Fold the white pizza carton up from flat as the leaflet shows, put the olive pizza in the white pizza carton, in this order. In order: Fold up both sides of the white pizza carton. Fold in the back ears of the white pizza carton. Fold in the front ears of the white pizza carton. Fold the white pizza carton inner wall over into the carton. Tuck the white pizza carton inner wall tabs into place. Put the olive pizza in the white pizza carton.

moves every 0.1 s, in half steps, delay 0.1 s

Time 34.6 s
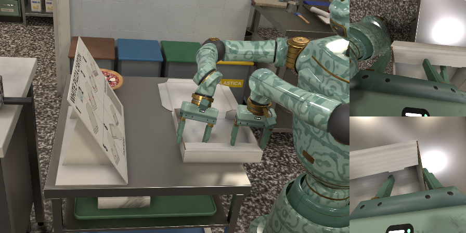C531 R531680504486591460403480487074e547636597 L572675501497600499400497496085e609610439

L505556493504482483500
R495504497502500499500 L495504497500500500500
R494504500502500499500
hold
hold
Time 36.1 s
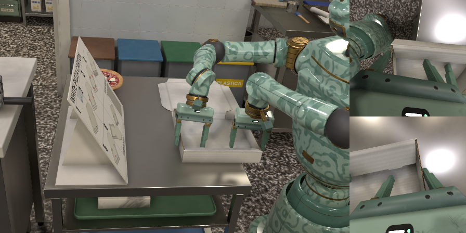C531 R530681504495592461402489486076e547636596 L572678502499600504400499500086e609613438

hold
L502512499498500491500
L502518499494496487500
L500526497495488488500
L502528493499478490500
L502524487501478492500
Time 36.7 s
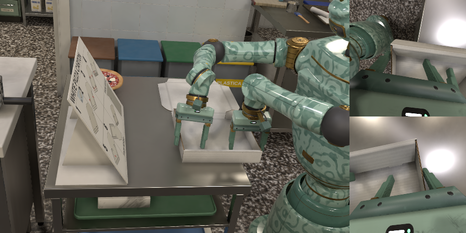C531 R530681504495592460402489486076e547636596 L572681502505600501400505493086e607614440

L504518483499484493517
L511514485498496501500
L517510486499512508508
L517506474501536507500
L511504464500562503484
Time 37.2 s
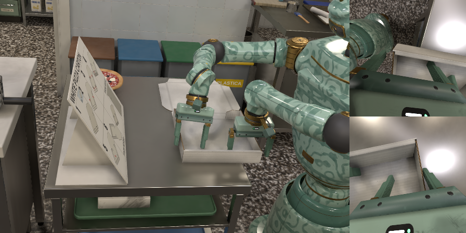C531 R530681504495592460402489486076e547636596 L575683499502600502400502501109e609615436

L499502459500580500500
L486500459500592497474
L471500467497596497500
L463498479492594497490
L461498492482592492477
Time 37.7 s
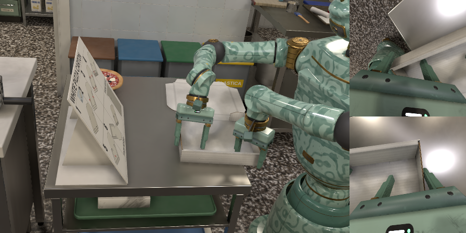C531 R530681503495592460402489487076e547637596 L571683491503600498432504573062e611610436

L469498498473588487470
L477498504467576484500
L481500511467560484492
L485502513480534489500
hold
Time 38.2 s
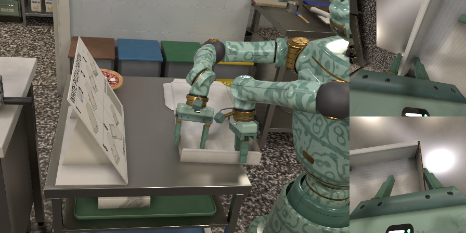C531 R530681504494592461402488486075e547636596 L566682492507596471487529595034e603603455

hold
hold
R503524497 L488506495498504501490
R502522499 L485506489498508501500
L484504488498506501490
